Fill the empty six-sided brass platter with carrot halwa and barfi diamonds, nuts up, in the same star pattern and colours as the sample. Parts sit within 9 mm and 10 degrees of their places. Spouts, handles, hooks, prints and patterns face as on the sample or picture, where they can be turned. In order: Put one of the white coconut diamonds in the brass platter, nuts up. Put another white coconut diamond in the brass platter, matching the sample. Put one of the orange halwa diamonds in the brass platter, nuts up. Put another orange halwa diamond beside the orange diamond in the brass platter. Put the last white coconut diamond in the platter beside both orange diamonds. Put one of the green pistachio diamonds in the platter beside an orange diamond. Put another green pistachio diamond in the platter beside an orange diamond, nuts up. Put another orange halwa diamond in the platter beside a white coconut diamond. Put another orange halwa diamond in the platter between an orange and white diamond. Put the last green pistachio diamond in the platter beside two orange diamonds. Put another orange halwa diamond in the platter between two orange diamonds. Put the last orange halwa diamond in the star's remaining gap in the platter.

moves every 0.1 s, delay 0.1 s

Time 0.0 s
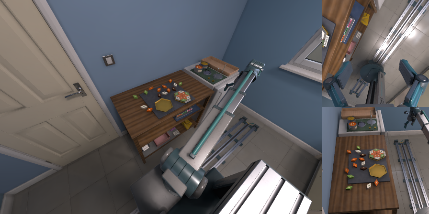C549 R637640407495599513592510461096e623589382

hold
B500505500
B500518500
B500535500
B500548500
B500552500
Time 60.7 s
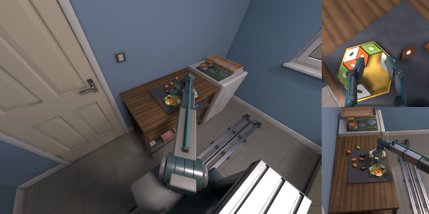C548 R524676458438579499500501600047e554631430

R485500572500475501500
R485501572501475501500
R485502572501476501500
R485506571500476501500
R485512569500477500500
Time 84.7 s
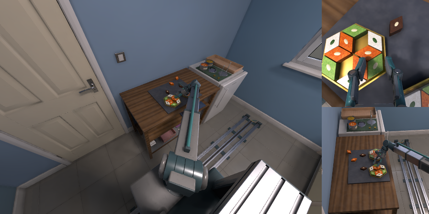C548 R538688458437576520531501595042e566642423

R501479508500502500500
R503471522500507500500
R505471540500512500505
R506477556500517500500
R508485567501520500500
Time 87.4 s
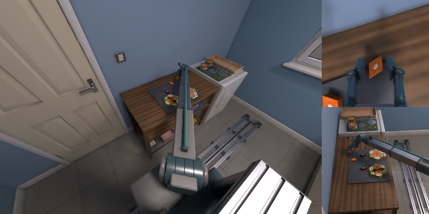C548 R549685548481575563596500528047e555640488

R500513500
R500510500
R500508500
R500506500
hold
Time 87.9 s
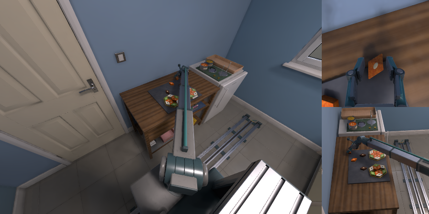C548 R549689548481575563596500529047e555644488

hold
hold
hold
R500500500500500500487
hold
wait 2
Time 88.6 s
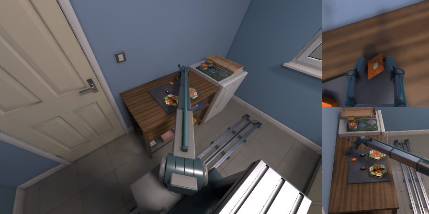C548 R549690548481575563596500529046e555645488

hold
hold
R500496500
R500489500
R499477496500498500500
R496464488500496500500
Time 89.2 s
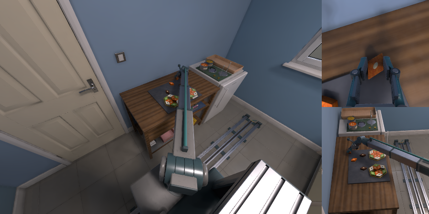C548 R549689548481575563596500529035e555644488

R492460474500492500500
R487464457500488500500
R483475442500483500500
R480484434500481500500
R479491430500479500500
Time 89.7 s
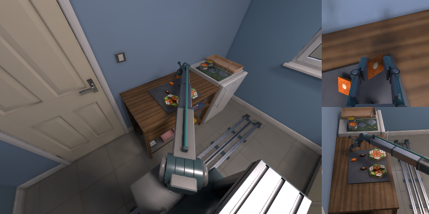C548 R545676537474575560592500539035e555632478

R478496429500479500500
R478499428500479500500
R478500428500479500500
R478500428500478500500
R478500428499478500500
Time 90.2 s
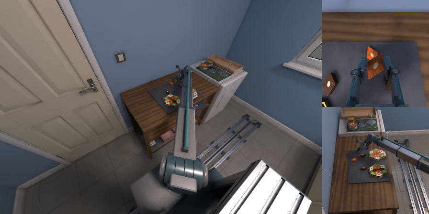C548 R537674510459575552578500563035e555630456

R479500428499478501500
R479500428499479501500
R479501428500479501500
R478502428500479500500
R478504429500479500500
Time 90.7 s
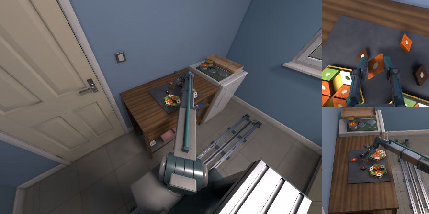C548 R529674482446575538557500582035e554630436

R479508431500479500500
R482513440499482500500
R487518455499486500500
R491518472499491500500
R495513486
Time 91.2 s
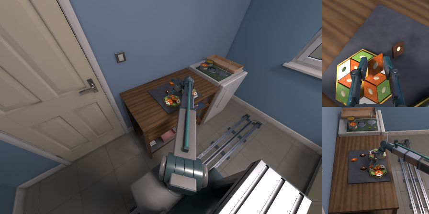C548 R521678457438575523535500594035e551633420

hold
hold
hold
hold
R500503500
R500507500
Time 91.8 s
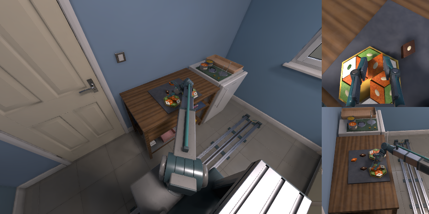C548 R520681454437575520531500595035e550636418

R501509500
R501510500
R500511500
R500512500
R500510500
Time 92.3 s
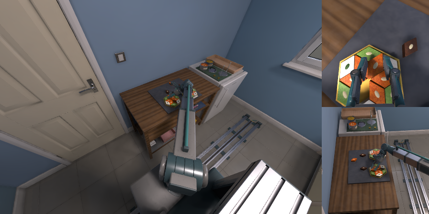C548 R520684454437575520531500595035e550638418

R500508500
R500505500
R500505500
hold
hold
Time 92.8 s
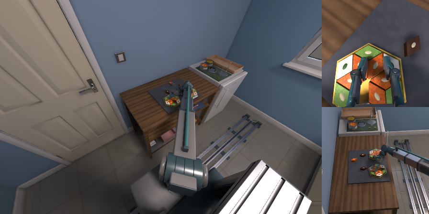C548 R520687454437575520531500595035e550641418

hold
hold
R500500500500500500507
hold
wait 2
R500496500
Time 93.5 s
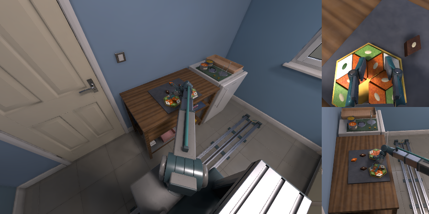C548 R520688454437575520531500595042e550642418

R500489500
R501481508500503500500
R503473521500507500500
R505473539500512500505
R508478554500517499500
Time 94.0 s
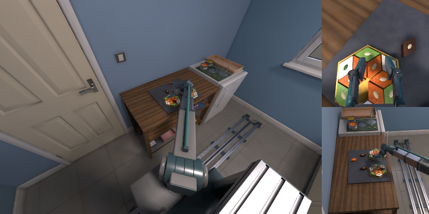C548 R520683456438576521533500594042e550638419

R509485565500521499500
R510492571499523499500
R510496574499524499500
R510498575500524499500
R510500574500524499500
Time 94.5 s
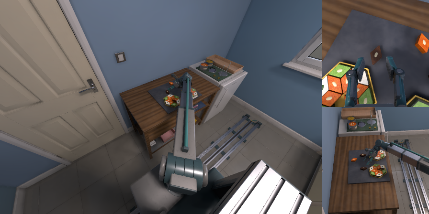C548 R524677479446577536556501583047e550632434

R511501573500524499500
R511505572500523499500
R510510571500523499500
R508516561500519499500
R506521544500514499500
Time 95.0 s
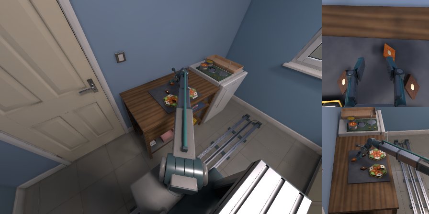C548 R528678508461578550579501561047e546633455

R504519526500509499500
R502514512
hold
hold
hold
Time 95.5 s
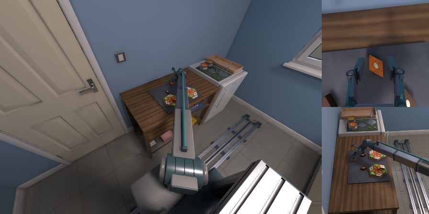C548 R529684519469578554586500550047e544638464

hold
R500504500
R500509500
R500512500
R500513501
R500511500
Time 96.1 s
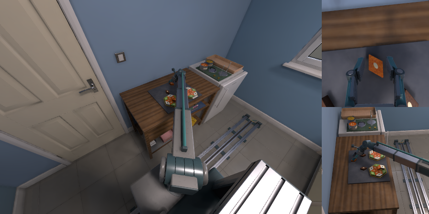C548 R529687519469578554586500550047e544640464

R500509500
hold
hold
hold
hold
R500500500500500500487
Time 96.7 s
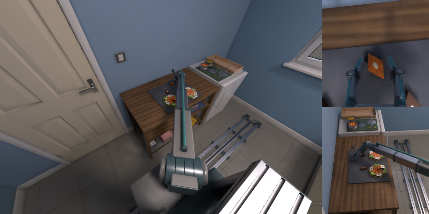C548 R529690519469578554586500550047e544643464

hold
hold
hold
R500499500
R500494500
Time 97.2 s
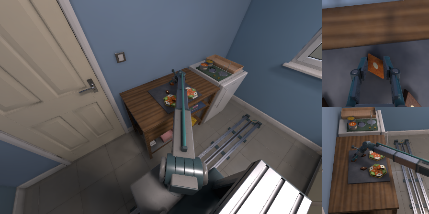C548 R529690519469578554586500550035e544643464

R500486499
R500473494500501500500
R501464486500502500500
R501462470500504500500
R502467454500505500500
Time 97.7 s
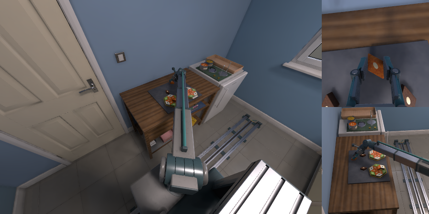C548 R530682517469578555587500549035e544637462

R502478441500506500500
R503486434500507500500
R502493431500508500500
R503498430500508500500
R503499430500508500500
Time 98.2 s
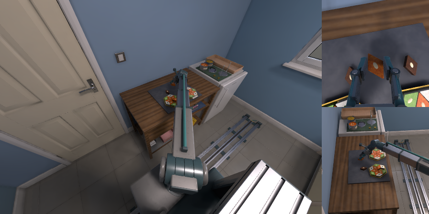C548 R530674494474578557591500541035e542629440

R503500430500508500500
R503500430500508500500
R502501430500507500500
R502501430500507500500
R503503430500507500500
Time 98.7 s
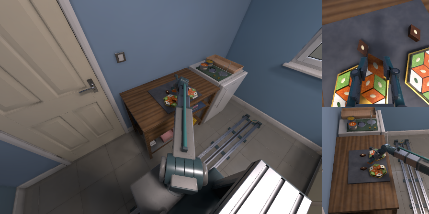C548 R531674467480578560595500532035e539629411

R503507432500508500500
R502512436500507500500
R502516451500506500500
R501518466
R501514482
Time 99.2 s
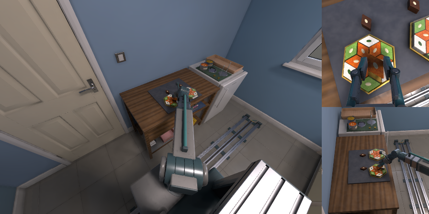C548 R532678443486577562597500523035e537631385

hold
hold
hold
hold
R499504500
R499507501
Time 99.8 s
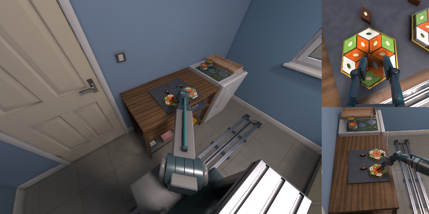C548 R533681440486578562598500522035e536634380

R499509501
R500510501
R500510500
R500511500
R500510500
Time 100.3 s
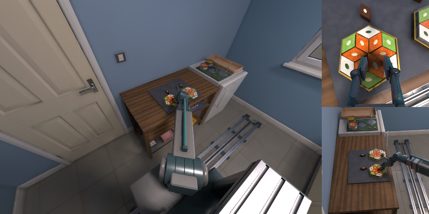C548 R532684440486578562598500522035e536637381

R500509501
R500507501500501500500
R500505500
R500503500
hold
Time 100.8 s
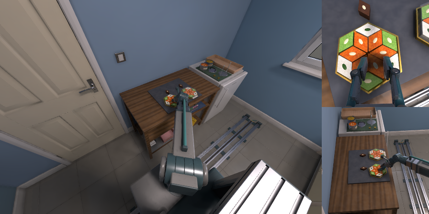C548 R532687440487578562598500521035e536639381

hold
hold
R500500500500500500507
hold
hold
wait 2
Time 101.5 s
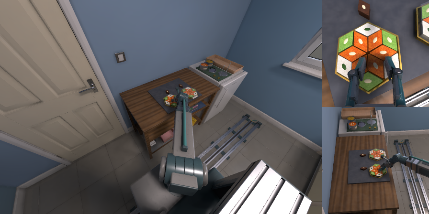C548 R532688440487578562598500521042e536640381

hold
R500498500
R500493500
R500484499
R499472499
R498460497500499500540
R496451494500499500540
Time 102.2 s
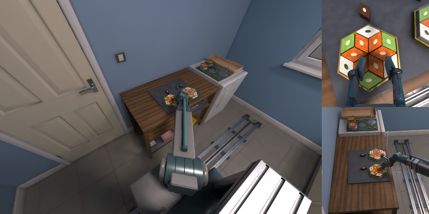C548 R532684440487578562598500521042e536636381

R494446491500499500540
R492445488500499500540
R492451488500499500540
R493462489500499500530
R495475492500499500500
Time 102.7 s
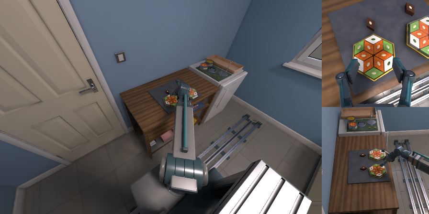C548 R530664437486578561597500522079e534620377

hold
hold
hold
R500499500
hold
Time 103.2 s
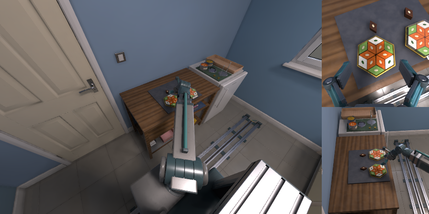C548 R529658435486578561597500523096e534615375

hold
hold
hold
hold
hold
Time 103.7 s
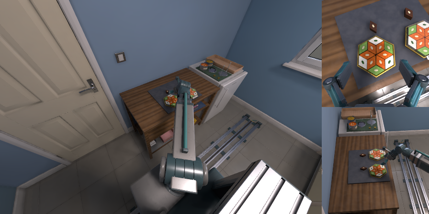C548 R529657435486578561597500523096e534615375

hold
hold
hold
hold
hold
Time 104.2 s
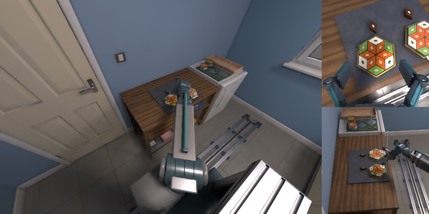C548 R529657435486578561597500523096e534615375

done
